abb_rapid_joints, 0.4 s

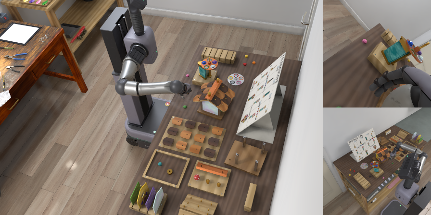R joints 141 77 45 97 -45 -80 -70, 425 -277 102, 0 0 -100, 11 99 0, 28, tips 12 19 105, 20 60 106, 5 60 105, -8 34 55. Torso joints 668. Base. Camera 938 -1414 1527, -33 55 -77, 92 37 -13
MoveAbsJ [141.2,76.7,44.7,96.7,-44.7,-79.8,-69.5], vmax, fine, tool0;
g_MoveTo 28.2;
Set_thumb [12.3,19.0,104.9];
Set_index [19.7,59.6,105.7];
Set_middle [5.0,60.1,104.9];
Set_ring [-8.2,33.6,55.4];
Set_torso [667.7];
Set_base [0.0,0.0,0.0];

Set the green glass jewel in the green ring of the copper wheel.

MoveAbsJ [135.4,77.5,41.5,95.8,-44.9,-77.6,-80.9], vmax, fine, tool0;
g_MoveTo 28.5;
Set_thumb [12.7,18.9,104.6];
Set_ring [-8.2,33.6,55.5];
Set_base [0.1,0.0,0.0];
